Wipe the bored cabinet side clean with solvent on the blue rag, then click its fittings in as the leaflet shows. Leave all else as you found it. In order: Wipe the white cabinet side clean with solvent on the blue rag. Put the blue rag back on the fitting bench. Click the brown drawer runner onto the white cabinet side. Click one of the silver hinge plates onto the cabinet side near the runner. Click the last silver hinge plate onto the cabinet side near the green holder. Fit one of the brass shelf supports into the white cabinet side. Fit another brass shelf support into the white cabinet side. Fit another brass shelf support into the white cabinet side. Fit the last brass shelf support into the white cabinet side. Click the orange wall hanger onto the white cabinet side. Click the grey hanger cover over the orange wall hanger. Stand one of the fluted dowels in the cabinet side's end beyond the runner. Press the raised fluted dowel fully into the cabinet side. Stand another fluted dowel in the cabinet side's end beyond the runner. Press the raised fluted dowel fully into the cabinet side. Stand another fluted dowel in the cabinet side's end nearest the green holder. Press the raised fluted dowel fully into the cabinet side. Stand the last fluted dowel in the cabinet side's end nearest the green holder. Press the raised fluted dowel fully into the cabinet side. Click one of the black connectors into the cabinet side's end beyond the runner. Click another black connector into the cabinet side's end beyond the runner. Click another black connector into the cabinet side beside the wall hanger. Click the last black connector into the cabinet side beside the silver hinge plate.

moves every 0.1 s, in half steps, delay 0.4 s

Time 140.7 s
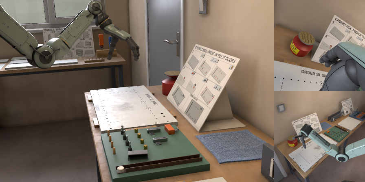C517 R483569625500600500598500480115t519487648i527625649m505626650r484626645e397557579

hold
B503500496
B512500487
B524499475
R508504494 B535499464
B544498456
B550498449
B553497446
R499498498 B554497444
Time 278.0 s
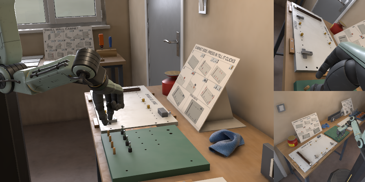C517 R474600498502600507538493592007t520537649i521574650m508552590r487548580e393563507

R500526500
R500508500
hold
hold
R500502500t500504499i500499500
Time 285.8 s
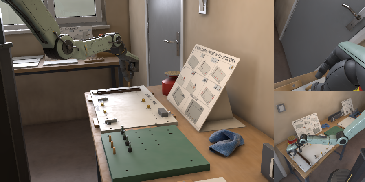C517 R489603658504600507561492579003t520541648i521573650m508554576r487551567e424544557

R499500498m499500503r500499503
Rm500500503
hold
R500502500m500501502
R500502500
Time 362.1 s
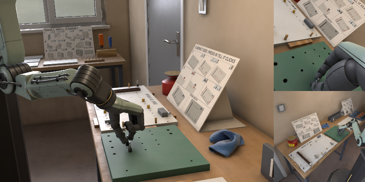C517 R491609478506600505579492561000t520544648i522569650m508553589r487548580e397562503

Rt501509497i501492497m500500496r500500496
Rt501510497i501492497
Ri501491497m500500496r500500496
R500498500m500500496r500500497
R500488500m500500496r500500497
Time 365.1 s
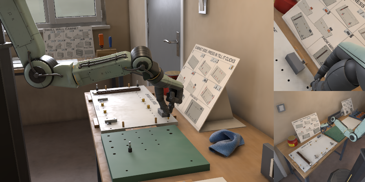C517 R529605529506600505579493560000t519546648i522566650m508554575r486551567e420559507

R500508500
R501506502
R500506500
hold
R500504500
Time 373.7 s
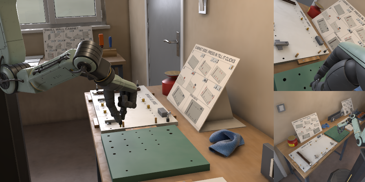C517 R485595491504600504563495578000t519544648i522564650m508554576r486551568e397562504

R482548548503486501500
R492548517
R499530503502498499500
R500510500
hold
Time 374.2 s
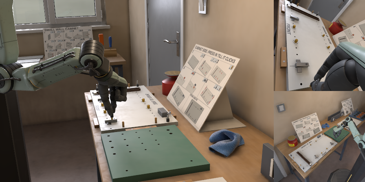C517 R476599515501600503541497591000t519544648i522564650m508554576r486551568e388563509

hold
R497506499
R497514499
R498512501
R500508500
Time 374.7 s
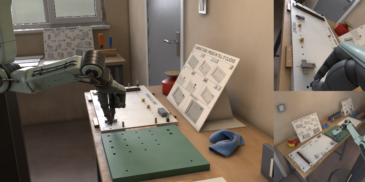C517 R475606517501600504538496592000t519544648i522564650m508554576r486551568e386562509

R500508500
R500508500
hold
hold
hold
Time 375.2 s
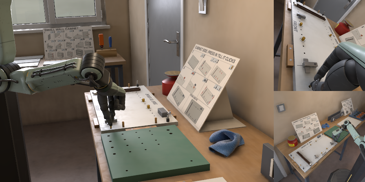C517 R474608517501600504539496592000t519544648i522564650m508554576r486551568e385562510

R499510498
R499518498
R497522499
R497526499
R497528499
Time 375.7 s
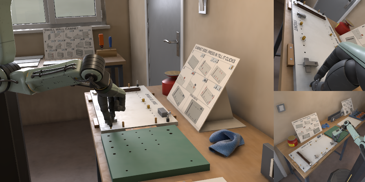C517 R475609517501600504539496592000t519544648i522564650m508554576r486551568e385562510

R497528499
R496528501t501504500i501495499r500501500
R496524501m500499502r500500502
R497510499
R500496500m500499503r500499503
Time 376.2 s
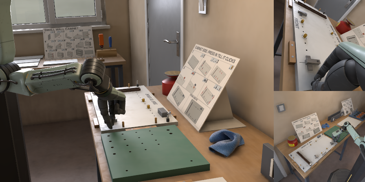C517 R475612517502600504539495592000t519545647i522564649m508554576r486551568e385562510

R500496500
Rt501505498i501494498m500500502
Rt501508497i501492497m500501500
Rt501509497i501490497m500501499r500500499
Rt501507498i501492497
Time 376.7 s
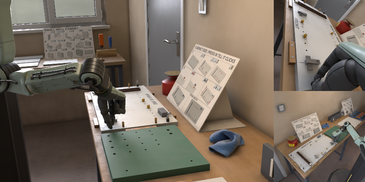C517 R474611517502600504539496592000t519544648i522565650m508553578r487551570e385563510

R500496500t501502500i501498500m500499500
Rt500499500i500501500m500499501r500500501
Ri500501500
R500498500t500499500i500501500
R500498500t500499500i500501500
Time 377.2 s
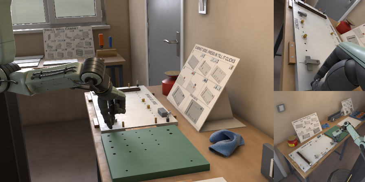C517 R474611517501600504539496592000t519544648i522564650m508554579r487550570e385562510

R500494500t500497500i500503500
R500480500t501493500i499508499m500500503r500499502
R500462500t501490500i499512499m500500506r500499505
R504440499t501489500i498513500m500500506r500499506
R509424496t500488500i498512500m500500506r500499505
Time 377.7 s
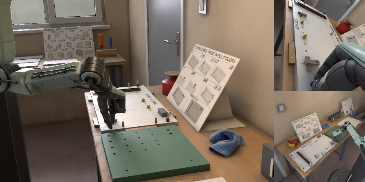C517 R474611517501600504538496592000t519542648i522567651m508553580r486550571e385562510

R523422492t500488500i498511500m500500503r500499503
R536430485t500491500i499509500m500500502r500500502
R536448485t500496500m500500501r500500501
R528464488
R514480495m500500501
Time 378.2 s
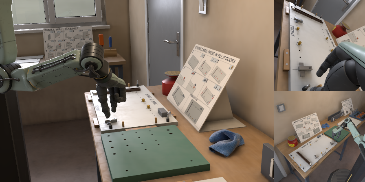C517 R475597517502600504539496592019t519529648i521582650m508553587r487549578e388563509

hold
hold
hold
hold
hold
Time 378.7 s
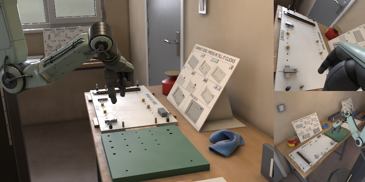C517 R483584514501600504539496592031t519521648i520590650m508553589r487548579e400562505

hold
hold
hold
hold
hold
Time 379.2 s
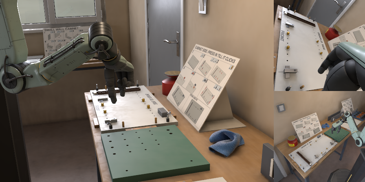C517 R483584514501600504539496592031t519521648i520590650m508553590r487548579e400562505

hold
hold
hold
hold
hold
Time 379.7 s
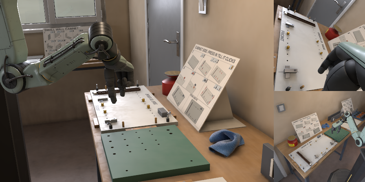C517 R483584514501600504539496592031t519521648i520590650m508553590r487548579e400562505

done
